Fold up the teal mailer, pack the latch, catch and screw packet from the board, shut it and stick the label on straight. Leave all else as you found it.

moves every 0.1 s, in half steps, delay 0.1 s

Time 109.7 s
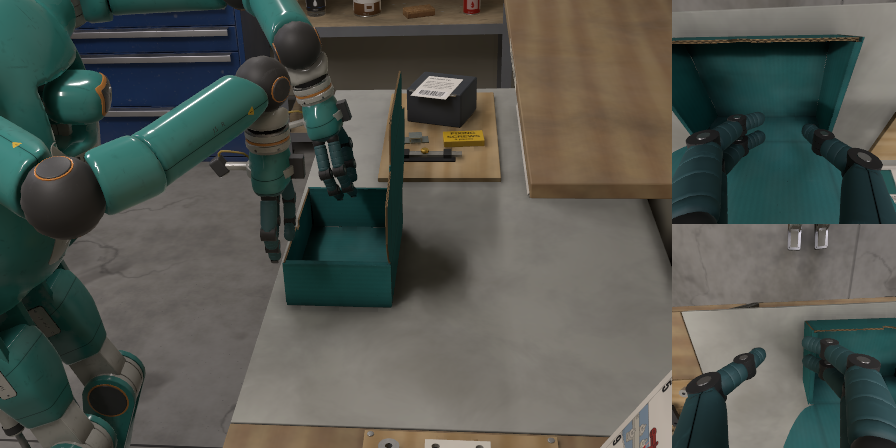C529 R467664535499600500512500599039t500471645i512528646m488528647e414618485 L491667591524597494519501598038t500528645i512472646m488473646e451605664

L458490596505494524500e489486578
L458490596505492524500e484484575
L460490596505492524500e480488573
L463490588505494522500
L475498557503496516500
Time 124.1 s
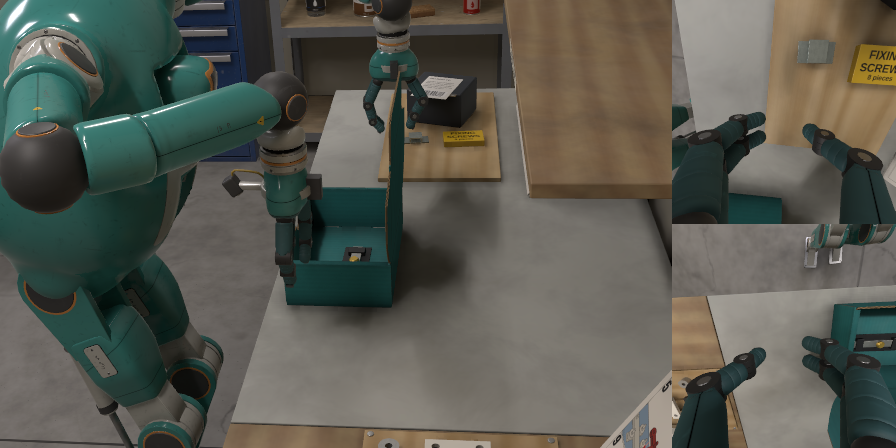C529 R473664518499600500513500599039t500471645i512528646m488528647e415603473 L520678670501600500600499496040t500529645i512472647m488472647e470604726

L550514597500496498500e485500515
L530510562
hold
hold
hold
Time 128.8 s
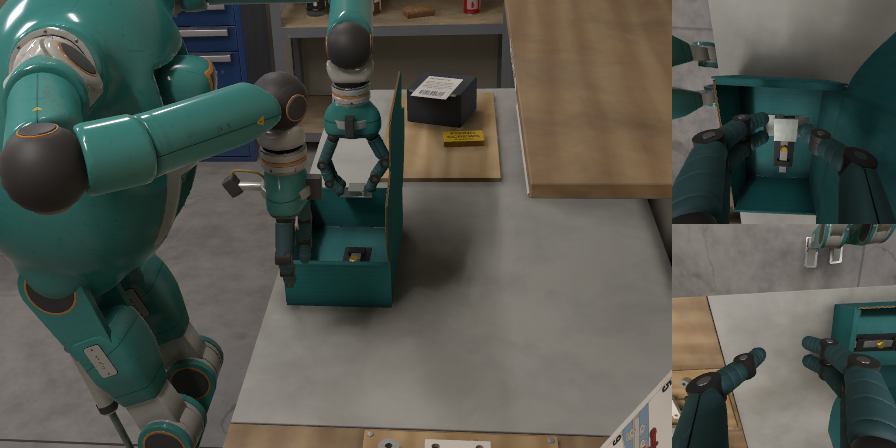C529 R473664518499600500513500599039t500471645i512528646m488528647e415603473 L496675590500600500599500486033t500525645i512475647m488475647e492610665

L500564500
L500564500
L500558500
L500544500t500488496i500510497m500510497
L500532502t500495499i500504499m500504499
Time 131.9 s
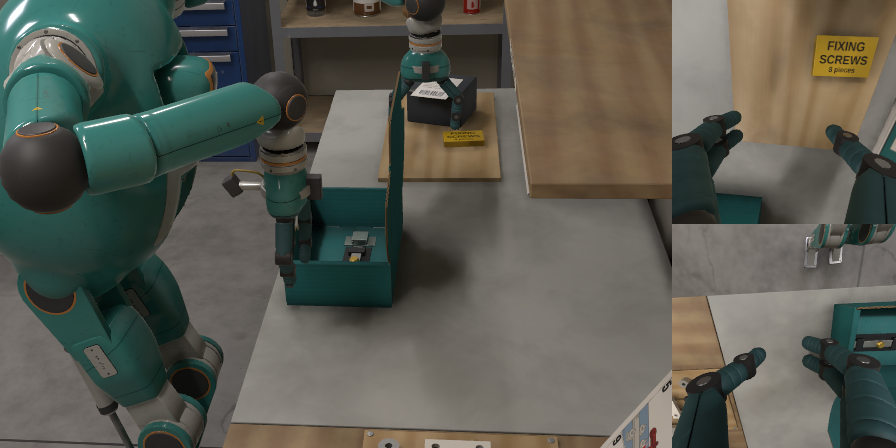C529 R473664518499600500513500599039t500471645i512528646m488528647e415603473 L536678667500600499600500493093t500556646i512446647m488445647e479607715

L589510581500498498500
L582514577
L551506547502498498500
L519502517
hold
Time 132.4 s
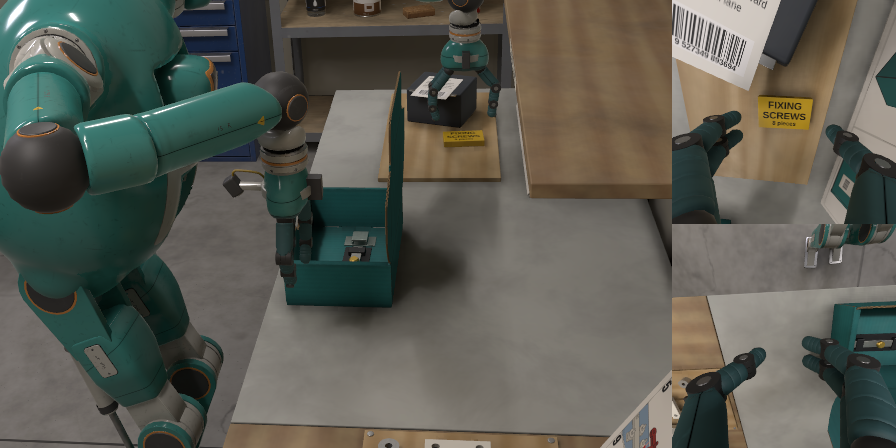C529 R473664518499600500513500599039t500471645i512528646m488528647e415603473 L552680682500600500600500495093t500556646i512446647m488445647e482610708

hold
hold
hold
L500500498
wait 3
L500520498
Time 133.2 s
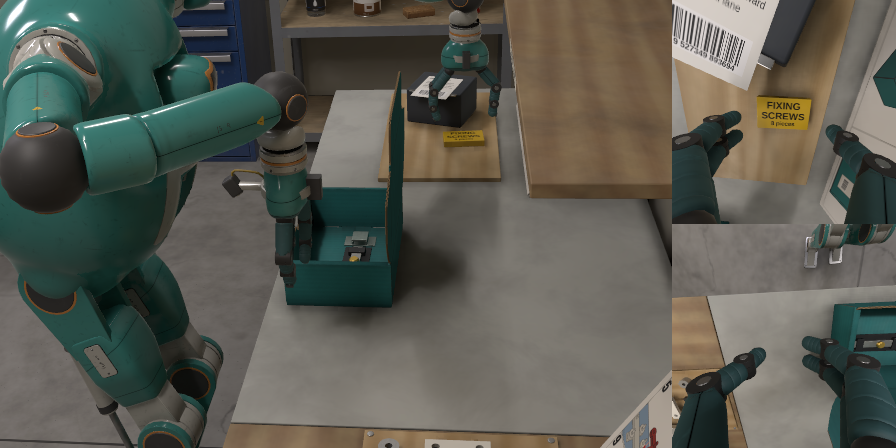C529 R473664518499600500513500599039t500471645i512528646m488528647e415603473 L552680682501600500600499495093t500556646i512446647m488445647e482610708

L500540498
L500548500
L500542500
L500534500
L500530500
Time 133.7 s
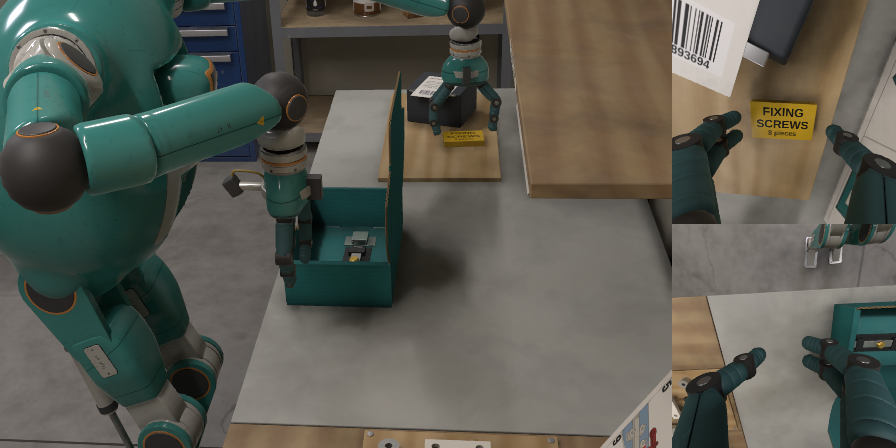C529 R473664518499600500513500599039t500471645i512528646m488528647e415603473 L552690682501600500600499495093t500556646i512446647m488445647e483616706

L500516500
hold
hold
Lt500495500i500504500m500504500
Lt500494500i500505500
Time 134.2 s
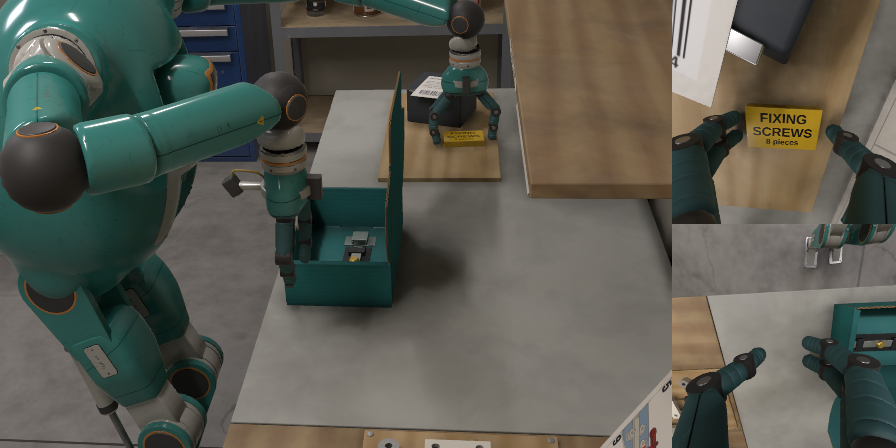C529 R473664518499600500513500599039t500471645i512528646m488528647e415603473 L552693682501600500600499495092t500555646i512446647m488446647e483617706

Li500505500m500504500
Li500505500m500505500
Li500505500m500505500
Lt500499500i500505500m500505500
Lt500498500i500505500m500505500
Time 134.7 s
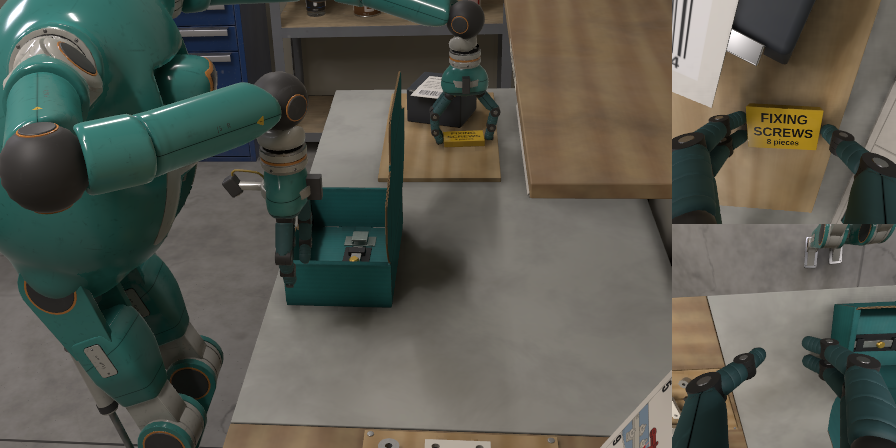C529 R473664518499600500513500599039t500471645i512528646m488528647e415603473 L552693682501600500600499495080t500550646i512453646m488453647e483617706

Lt500497500i500505500m500505500
Lt500501500i500505500m500505500
Lt500499500i500501500m500501500
Lt500494500i500503500m500502500
Lt500489500i500505500m500504500
Lt500489500i500506500m500506500
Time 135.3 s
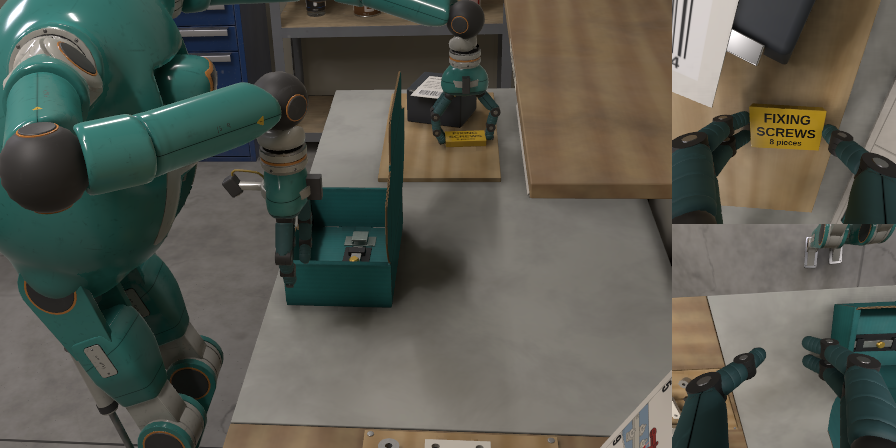C529 R473664518499600500513500599039t500471645i512528646m488528647e415603473 L552693682501600500600499495076t500549646i512456647m488456647e483617706

Lt500489500i500508500m500508500
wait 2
L500488500
L496476496
L474468470500496500500e493472520
L449468443500490500500
L432468424500484500500
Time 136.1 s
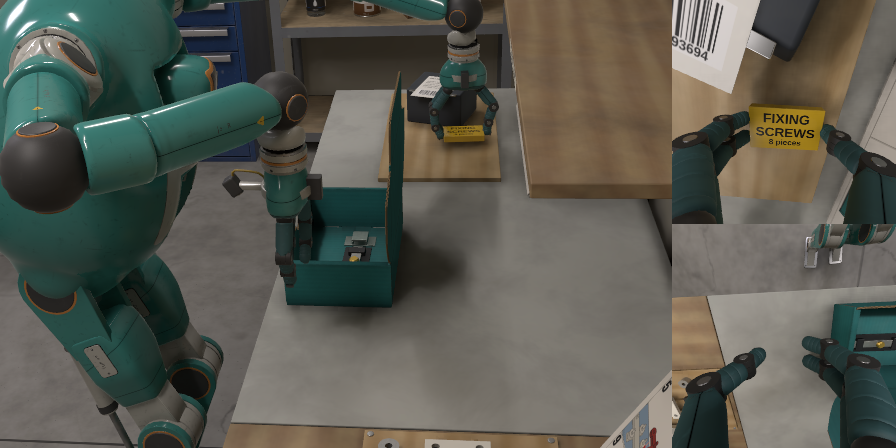C529 R473664518499600500513500599039t500471645i512528646m488528647e415603473 L549688678501600500600499497075t500548646i512456647m488456647e481612710

L423470417500480502500
L421470413498474502500
L423470411498470500500e502478500
L423472409500466500500
L423474409500464502500
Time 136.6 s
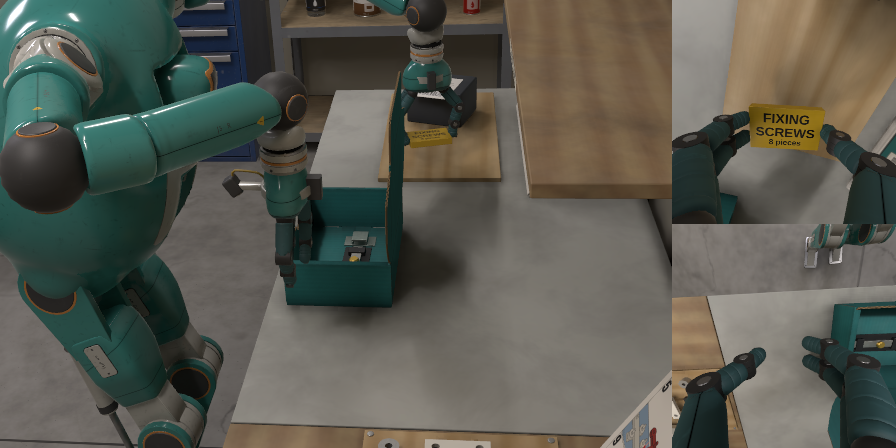C529 R473664518499600500513500599039t500471645i512528646m488528647e415603473 L528679655502600500598498519075t500548646i512456647m488456647e481607712

L427474406500462502500
L432478404500460502500
L434482400500458502500
L436484400500456500500e528496436
L438488396498452500500e526496425
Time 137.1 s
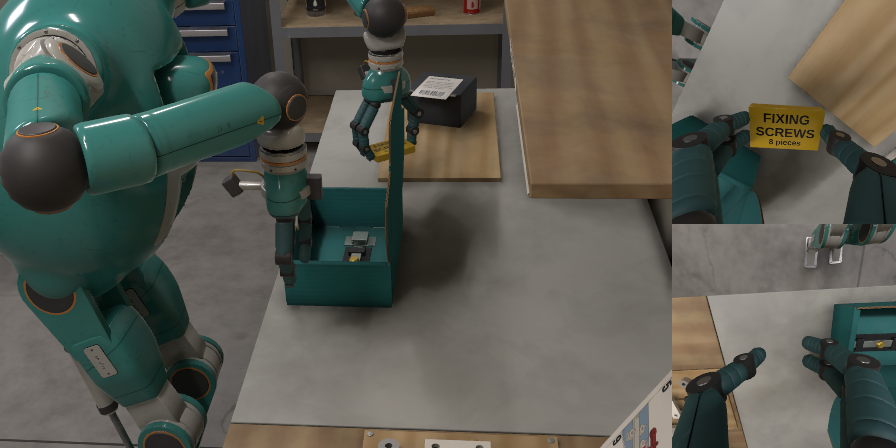C529 R473664518499600500513500599039t500471645i512528646m488528647e415603473 L509674629501600500585499553075t500548646i512456647m488456647e487606699

L440490394498450500500e525500415
L446494395500450502500e523504407
L448496393500450502500
L450496391500448500500
L452498389500446500500
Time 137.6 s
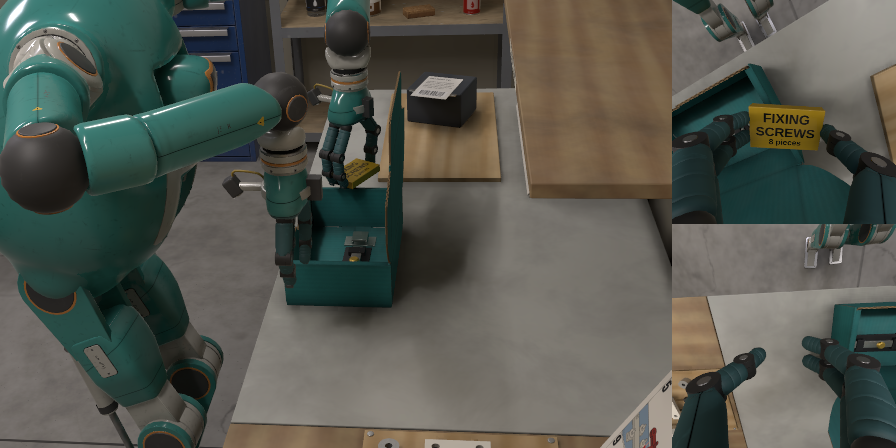C529 R473664518499600500513500599039t500471645i512528646m488528647e415603473 L493672600500600499553500585075t500548646i512456647m488456647e492607673

L454502391498446500500
L456506397498450500500
L470526430500466500500
L486546465500482500500
L496560492e495528490
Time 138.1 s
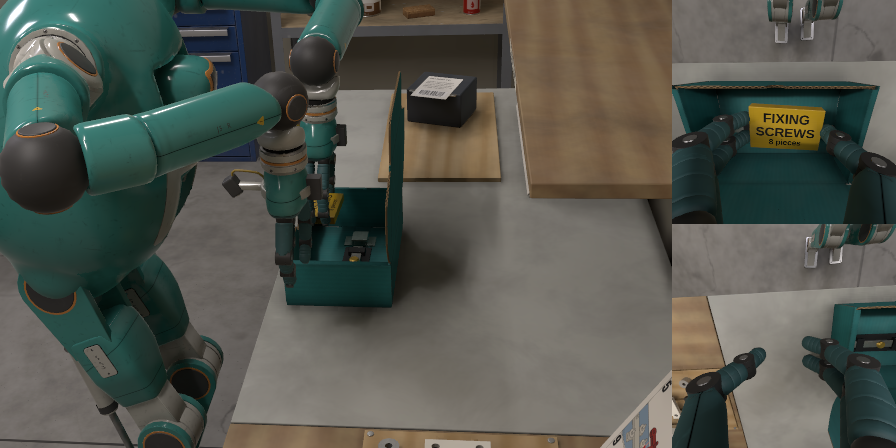C529 R473664518499600500513500599039t500471645i512528646m488528647e415603473 L483675576500600500515500599075t500548646i512456647m488456647e490612651

L500564500
L500562500
L500558500t500493500i500506500m500506500
L502544500t500497500i500502500m500502500
L500530502t500501500i500499500m500499500
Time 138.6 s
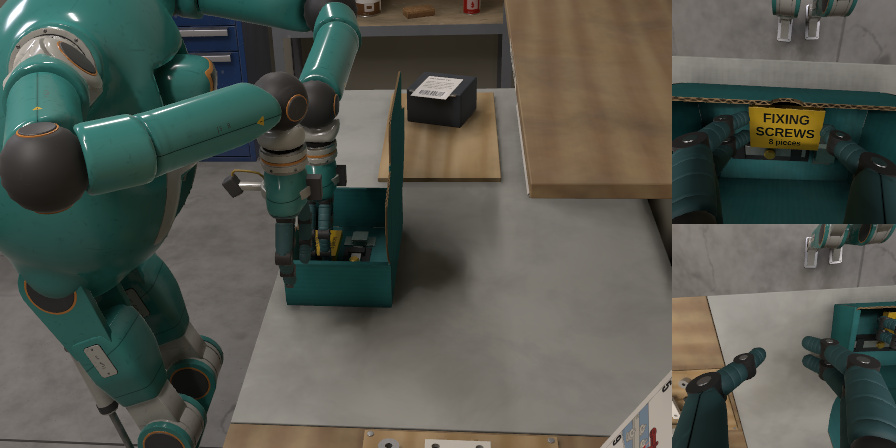C529 R473664518499600500513500599039t500471645i512528646m488528647e415603473 L482691576500600499514501599075t500548646i512456647m488456647e489620650

L500514502t500502500i500498500m500498500
L500506500t500503500i500497500m500497500
Lt500504500i500496500m500496500
Lt500504500i500494500m500494500
Lt500502500
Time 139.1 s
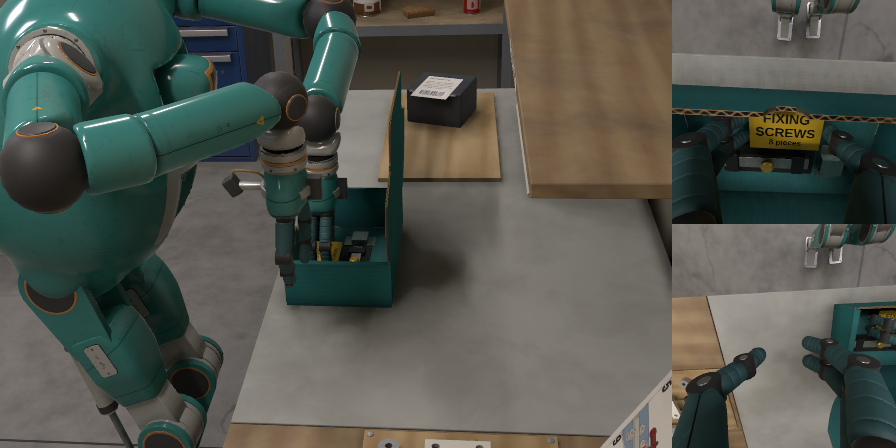C529 R473664518499600500513500599039t500471645i512528646m488528647e415603473 L482694576500600499514501599083t500552646i512452647m488452647e488621650

hold
L500494500t500499500
L500464500
L500434500
L500420500
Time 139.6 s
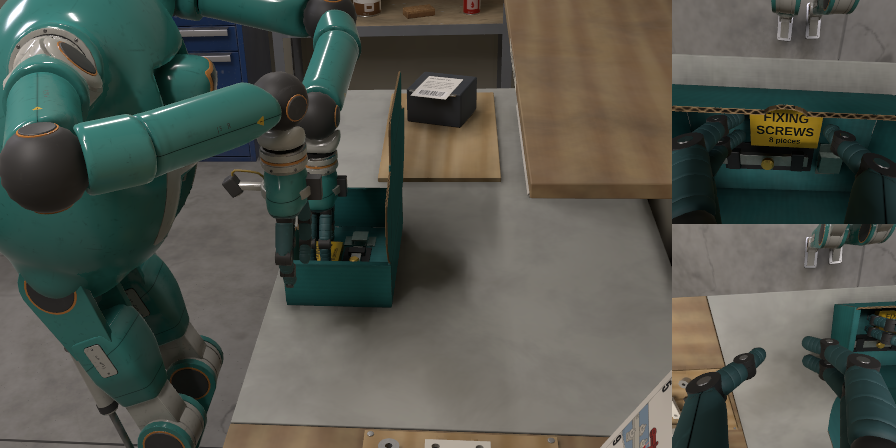C529 R473664518499600500513500599039t500471645i512528646m488528647e415603473 L483689576500600499514501599087t500553646i512449647m488448647e489617650

L504418504500502500500t500495500i500504500m500503500e508448508
L516416529500518500500t500488500i500511500m500511500
L529416558500538500500t500488500i500512500
L538416576500552500500i500512500m500511500
L543414583500556500500t500496500i500512500m500511500
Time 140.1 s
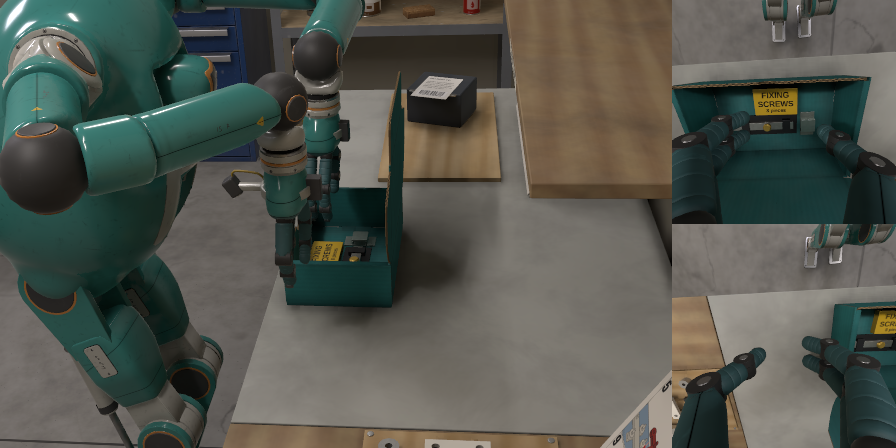C529 R473664518499600500513500599039t500471645i512528646m488528647e415603473 L487667584501600498532501595067t500542646i512458647m488457647e492604662

L547412581502558502500t500497500i500512500m500512500
L546416569502554502500t500492500i500512500m500512500
L530446542500534500500t500488500i500511500m500512500
L511484515500514500500t500488500i500506500m500506500
Li500501500m500502500
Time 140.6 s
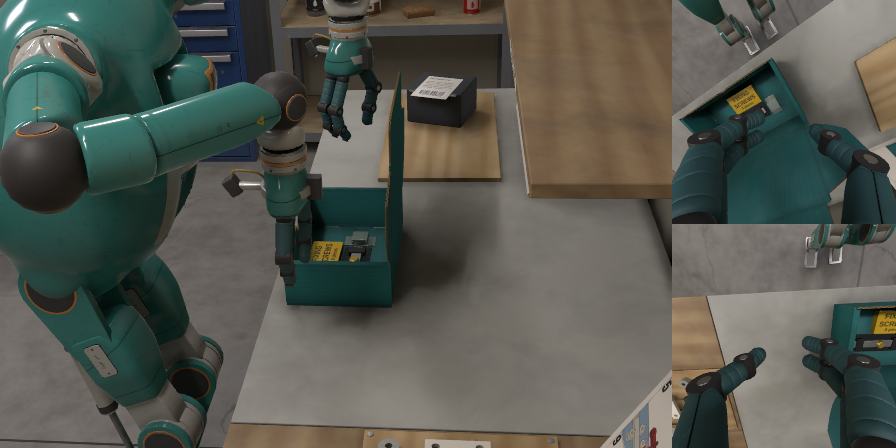C529 R473664518499600500513500599039t500471645i512528646m488528647e415603473 L497648601500600498568501573041t500532646i512474647m488473647e491596676

Lt500496499i500504499m500505499
Lt500496500i500501500m500502500
Lt500497499i500503499m500503499
Lt500498500i500500501m500501500 B496498500
Li500500501 B486493499
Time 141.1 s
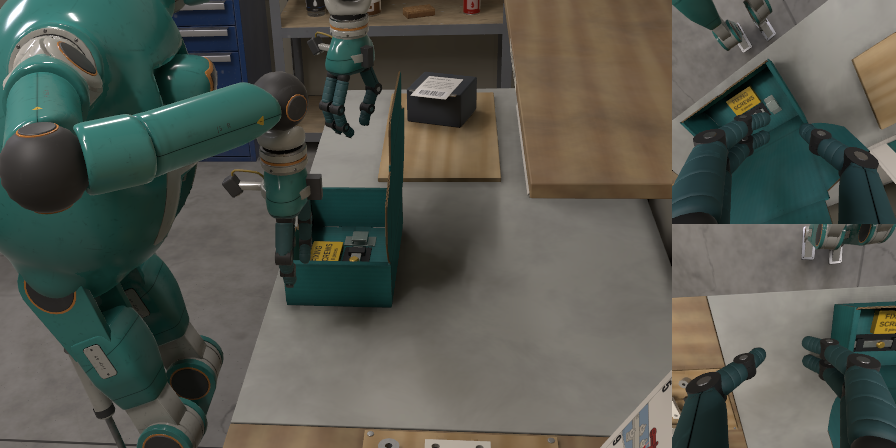C529 R473664518499600500513500599039t500471645i512528646m488528647e414603473 L497648600500600498568501573030t500525645i512477646m488477647e491596676

L496498498i500499500 B472487498
B459481497
Lm500499500 B451478497
B451478497
B456480497
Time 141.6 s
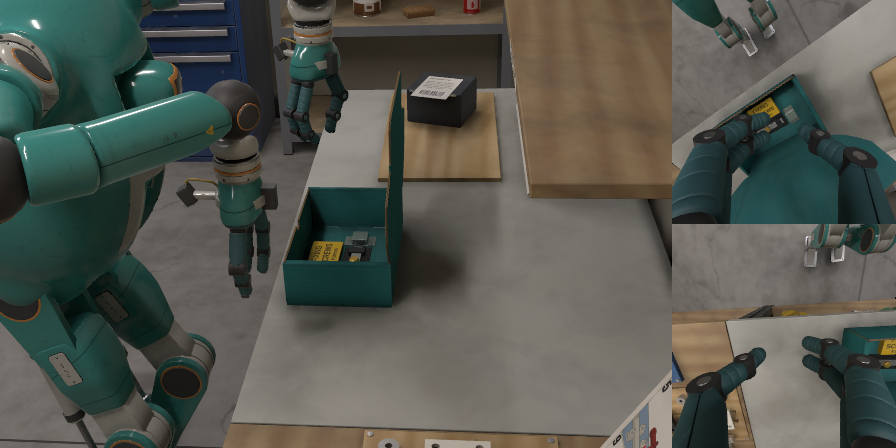C529 R452664511499600500513500599039t500471645i512528646m488528647e391603466 L477648593500600499569501572030t500524645i512477646m488477647e470596668

B467484498
B481491499
hold
hold
hold
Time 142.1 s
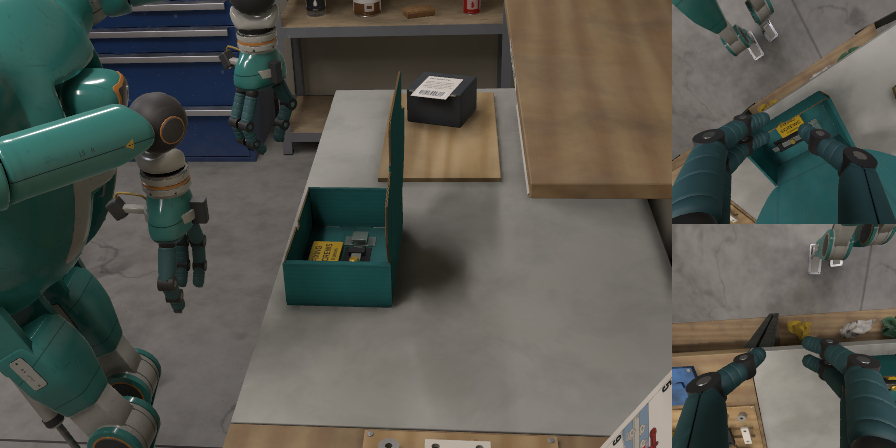C529 R438664507499600500514500599039t500471645i512528646m488528647e380603463 L463648588501600499569501572030t500524645i512477646m488477647e460596664

hold
hold
hold
hold
hold
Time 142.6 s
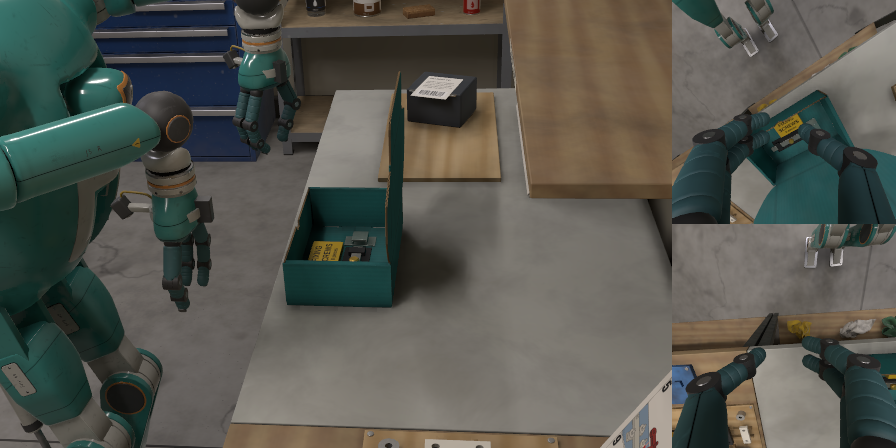C529 R439664507499600500514500599039t500471645i512528646m488528647e380603463 L464648589500600498569501572030t500524645i512477646m488477647e460596664

R535480514500474500500 L541486516500522500500
R569460526500450500500t500505499i500497499m500496499 L584470533500544500500
R588450533500440500500t500503500i500497500m500497500 L606466542500552500500
R590448535500440500500t500504499m500497499 L606466542500554500500
R588448535500440500500t500509498i500493499m500493499 L602464538500554500500
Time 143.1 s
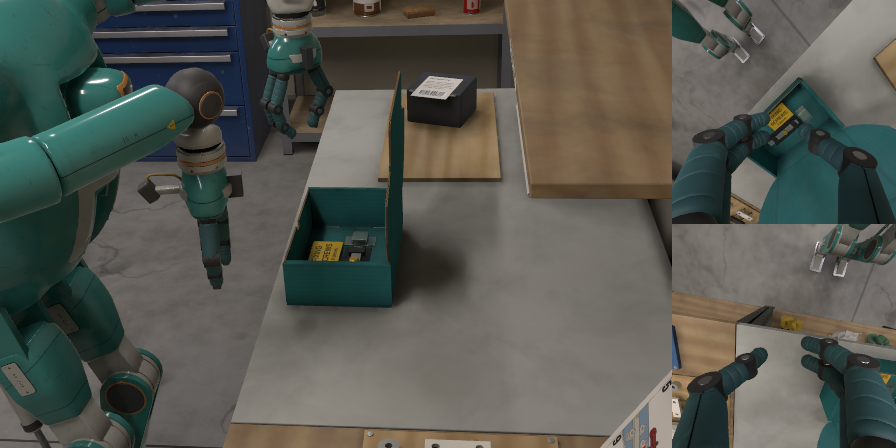C529 R453655512498600500479499598034t500474645i512525646m488526646e398608469 L482643596500600499588501548030t500524645i512477646m488477647e460595667

R588448535500440500500t500501500i500499500m500499500e587486551 L600464538500554500500
R590450537500440500500t500506499i500495499m500495499e579460555 L600474538500552498500
R592448537500438498500t500497502i500501501m500501501e575452560 L602482538500552498500
R592452537500438498500e570456566 L594502534500550500500
R590460535500440498500e566462572 L578518529500542498500
